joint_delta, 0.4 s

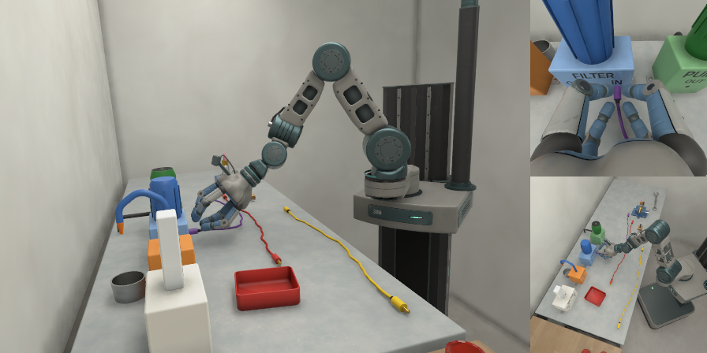R joints -8 71 24 130 -20 -24 112, 546 -365 70, 62 -52 -59, -77 -28 -57, 27, tips 0 -23 158, 22 0 158, 0 23 158, -23 0 158. Torso joints 582. Base. Camera 1235 365 391, -79 -58 -21, -58 81 -6

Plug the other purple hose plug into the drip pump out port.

R486530397519592574611509t500496500i504500500m500505500r495500500 B500500500
